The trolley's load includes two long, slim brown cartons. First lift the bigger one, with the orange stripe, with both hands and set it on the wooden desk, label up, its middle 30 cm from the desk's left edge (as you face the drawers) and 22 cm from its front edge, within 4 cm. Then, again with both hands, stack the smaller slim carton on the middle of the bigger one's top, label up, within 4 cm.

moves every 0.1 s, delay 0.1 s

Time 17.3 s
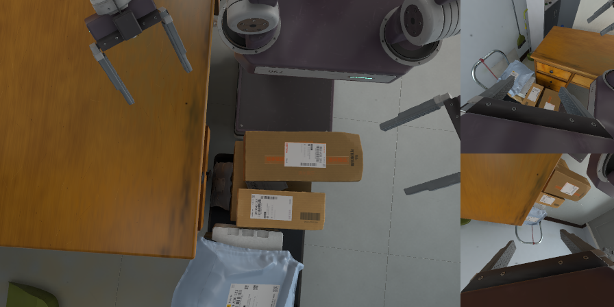C586 R466668293535567434586506551110e504606340 L571662258429563469478522595110e602606339

hold
R501501499500499501500 L501502500
R503503499499497501500 L502505500501499500500
R506508498498494503500 L504511501503497501500
R508514496497491506500 L506518501504495502500
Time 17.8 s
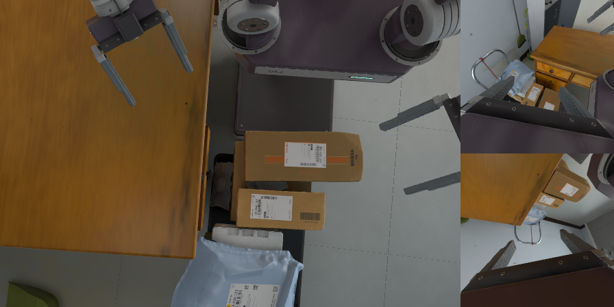C586 R467669293536567435584508554110e504607340 L572664258429563469477521595110e602606339

R510519494497488508500 L508524502505495502500
R512522493497486509500 L510529502507494502500
R514525492497485509500 L511531502507494502500
R515526492497484510500 L511531503507494502500
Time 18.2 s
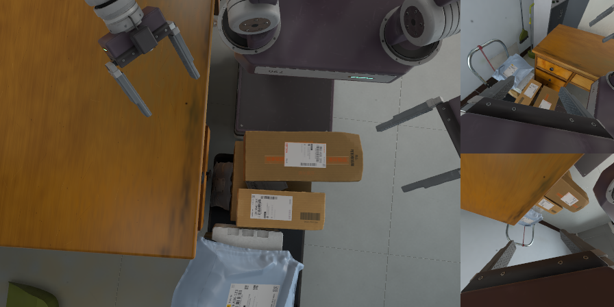C586 R471678290540568438571520567110e502607339 L575675259430564468468512594110e602606336

R516525492498484510500 L510531503507495502500
R517525492498484509500 L510532503507495502473
R519526492498483508500 L510532503507495502500
R520526492498483508500 L511531502507495502460
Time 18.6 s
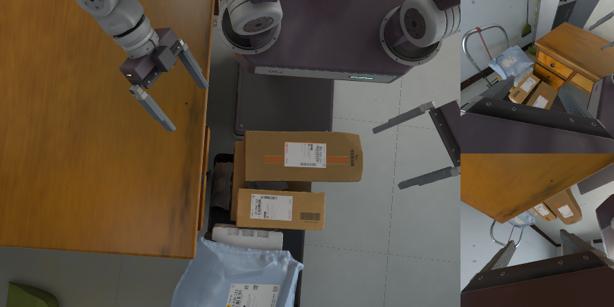C586 R478689287544571446550531581110e500607337 L579688261429564469461501592095e606606328

R521525492498483507500 L511531502507495502472
R522525491498483506500 L510531503507495501460
R523525491497483506500 L510531503507495501472
R523525491496483506500 L510531503507495501470
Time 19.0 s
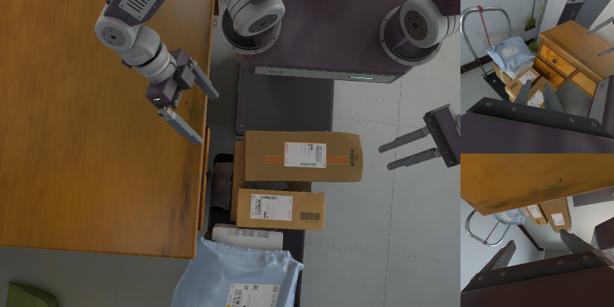C586 R487701283550575456524537590110e497608334 L584702262429565471455491589027e611608318

R524525491496483506500 L510531503507495501500
R525525491496483505500 L510532503507494501500
R526524491495483505500 L510531503506494501500
R525524491494484506500 L510531504506494501500
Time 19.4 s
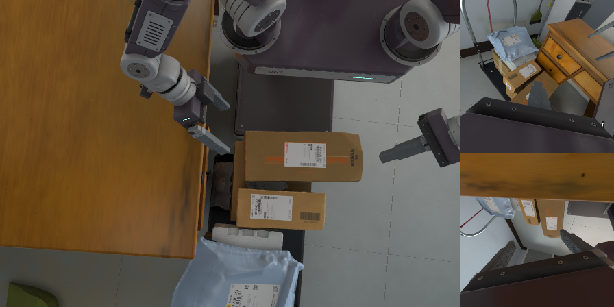C586 R498712279554576465497543590110e493609327 L588715263430565472448481583000e619613307

R524524491494484506500 L510531504506494500500
R524524491494484506500 L510531504506494500500
R522524491494484507500 L510531504506493500500
R521524492494484507500 L511531504506493500500
